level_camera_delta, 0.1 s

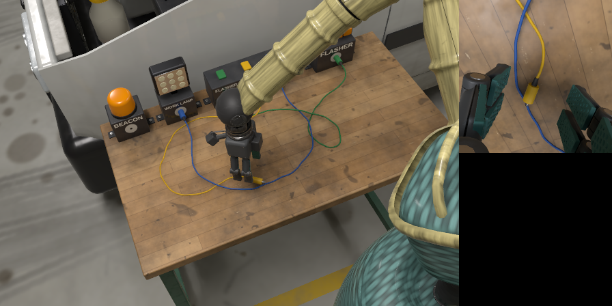R -47 1072 702, 6 100 -1, 29 0 96, 64. Base. Camera 1148, -7 82 57, 100 9 0

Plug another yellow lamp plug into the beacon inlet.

R501511500500502501464 B500500500
